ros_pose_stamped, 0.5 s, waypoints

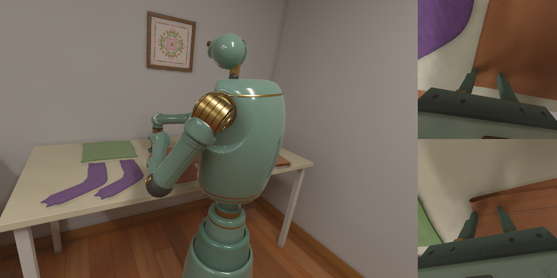R 580 -333 15, 4 -4 -100, -67 -74 0, 45. L 357 19 16, 1 0 -100, -68 -73 -1, 45. Base. Camera -113 843 564, 26 -91 -31, -94 -31 11
right_pose: {position: {x: 0.5804, y: -0.3334, z: 0.0151}, orientation: {x: 0.933, y: -0.358, z: 0.023, w: 0.011}}
right_gripper: {position: 0.0447}
left_pose: {position: {x: 0.3570, y: 0.0191, z: 0.0157}, orientation: {x: -0.931, y: 0.364, z: -0.005, w: 0.002}}
left_gripper: {position: 0.0447}
base: {forward: 0.0000, left: 0.0000, turn_left: 0.000}

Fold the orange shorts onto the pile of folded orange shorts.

right_pose: {position: {x: 0.5805, y: -0.3335, z: 0.0117}, orientation: {x: 0.934, y: -0.358, z: 0.024, w: 0.010}}
right_gripper: {position: 0.0387}
left_pose: {position: {x: 0.3582, y: 0.0199, z: 0.0107}, orientation: {x: -0.933, y: 0.360, z: -0.005, w: 0.000}}
left_gripper: {position: 0.0387}
base: {forward: 0.0000, left: -0.0001, turn_left: 0.000}
